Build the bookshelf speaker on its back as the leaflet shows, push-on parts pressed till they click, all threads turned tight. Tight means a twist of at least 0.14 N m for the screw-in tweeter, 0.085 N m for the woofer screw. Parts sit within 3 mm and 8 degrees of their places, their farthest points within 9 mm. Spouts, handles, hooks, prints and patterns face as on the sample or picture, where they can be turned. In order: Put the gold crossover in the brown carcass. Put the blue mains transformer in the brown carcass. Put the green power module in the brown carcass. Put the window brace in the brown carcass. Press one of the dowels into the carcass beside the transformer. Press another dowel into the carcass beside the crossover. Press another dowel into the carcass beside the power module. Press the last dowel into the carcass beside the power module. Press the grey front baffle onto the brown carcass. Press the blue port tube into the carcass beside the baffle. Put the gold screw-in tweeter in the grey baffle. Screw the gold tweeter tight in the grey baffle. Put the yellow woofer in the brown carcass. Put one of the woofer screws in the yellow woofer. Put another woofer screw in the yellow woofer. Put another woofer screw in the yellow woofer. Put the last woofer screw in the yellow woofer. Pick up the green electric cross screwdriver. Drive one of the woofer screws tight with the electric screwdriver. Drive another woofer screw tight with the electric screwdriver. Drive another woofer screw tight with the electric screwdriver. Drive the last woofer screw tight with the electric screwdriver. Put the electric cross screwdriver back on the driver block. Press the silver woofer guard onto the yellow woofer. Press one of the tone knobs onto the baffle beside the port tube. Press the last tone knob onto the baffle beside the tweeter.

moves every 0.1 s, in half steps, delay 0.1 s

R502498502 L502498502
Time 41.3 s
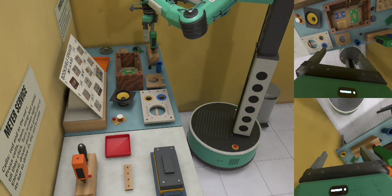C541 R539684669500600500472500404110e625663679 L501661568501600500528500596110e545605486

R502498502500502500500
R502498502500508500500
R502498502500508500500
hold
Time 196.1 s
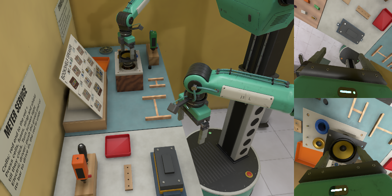C541 R467689567500600500559500420089e518606640 L536661394501600500453500588110e625605366

R504548501
R504554499
R504546499
R502530500
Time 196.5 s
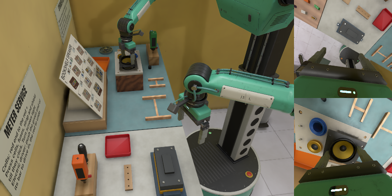C541 R467700567499600500560500420089e519611637 L536661394501600500453500588110e625605366

R502520502
R504514499
R502506500
R502500500500500500500
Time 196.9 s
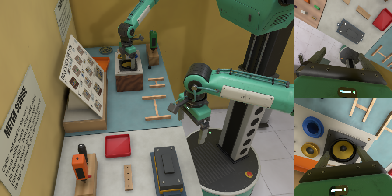C541 R468706567499600500560501420089e520614636 L536661394501600500453500588110e625605366

hold
hold
R500498502
R500494502500498502500
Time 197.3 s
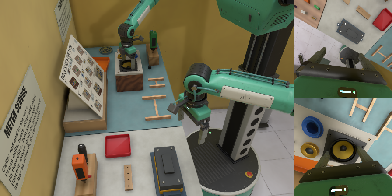C541 R467706567499600500560501420089e520614635 L536661394501600500453500588110e625605366

hold
hold
R500498500500500500513
hold
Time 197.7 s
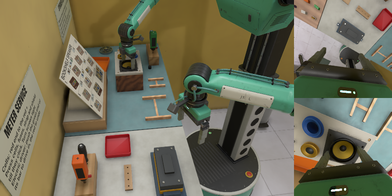C541 R467706567499600500561501421088e520614636 L536661394501600500453500588110e625605366

hold
hold
R504496501
R504480501500498500500
R503462503500496500500
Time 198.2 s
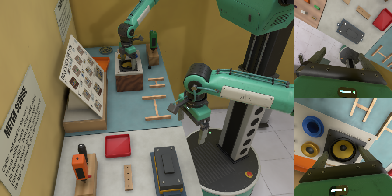C541 R467705567499600500561501421101e520614636 L536661394501600500453500588110e625605366

R499448515502488500500
R498444529503480497460
R495456552503476495460
R494476573503474495460
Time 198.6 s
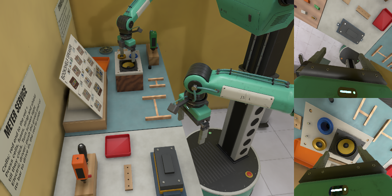C541 R467694572500600502570501428085e519607639 L536661394501600500453500588110e625605366

R490498594505470497460
R489514607505466497467
R488524611505466495500
R487526609507466496500
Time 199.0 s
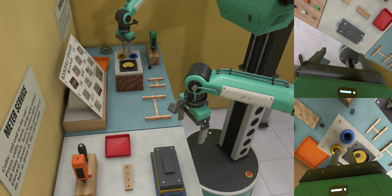C541 R464694590502600505583501444028e522597646 L536661394501600500453500588110e625605366

R487528607508464498500
R487528607508464498500
R487528609508464498500
R487528609508464498500
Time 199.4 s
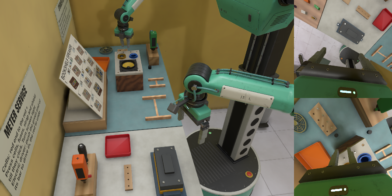C541 R460702617502599512596501472028e524593649 L536661394501600500453500588110e625605366

R487528609508464498500
R487528607508466500500
R487530605508464500500
R488534603508464500500
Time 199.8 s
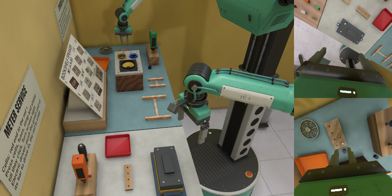C541 R456709642500598518600501499028e525594650 L536661394501600500453500588110e625605366

R487544599509464502500
R487556589507466503500e492552475
R490568566507468503500
R493572541507470503500
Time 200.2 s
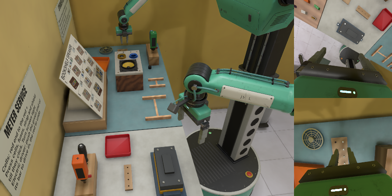C541 R453720663494597522597500525028e525602647 L536661394501600500453500588110e625605366

R500562516505480503500
R501542504503490503500
R502518498502496502500
hold
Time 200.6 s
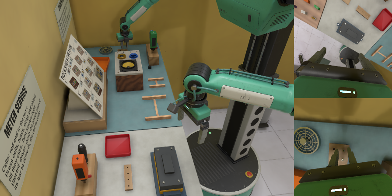C541 R452732667490597524593501537028e524615639 L536661394501600500453500588110e625605366

R502498498
hold
hold
R504506499
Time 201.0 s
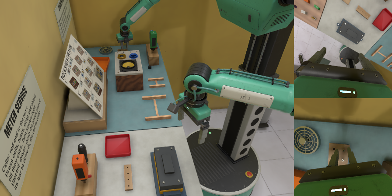C541 R452733667490596524593501537028e524616638 L536661394501600500453500588110e625605366

R504514499
R503504497
R503490497
R504496499
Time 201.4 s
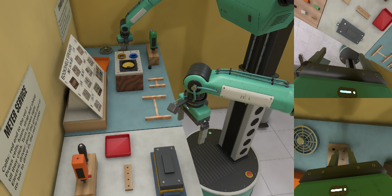C541 R452734667490596524593501537028e524618637 L536661394501600500453500588110e625606366

R502510502500502500471
R502510500
hold
hold
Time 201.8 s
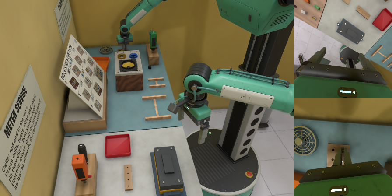C541 R452736667490597524593501537008e524619635 L536661394501600500453500588110e625606366

R504494499
R504478499
R502454500
R502424500
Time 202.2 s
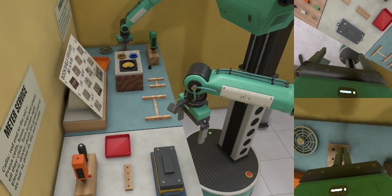C541 R452733667490596524593500537008e524617637 L536661394501600500453500588110e625606366

R503402495
R504400481500502500500
R505410458500506500500
R507428429498506498500
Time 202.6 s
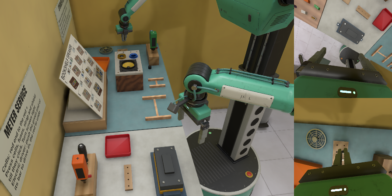C541 R452713664490596525593501536007e526599648 L536661394501600500453500588110e625605366

R507442404498506498500
R508460388500508500500
R509472383500508500500
R508478381500506500500
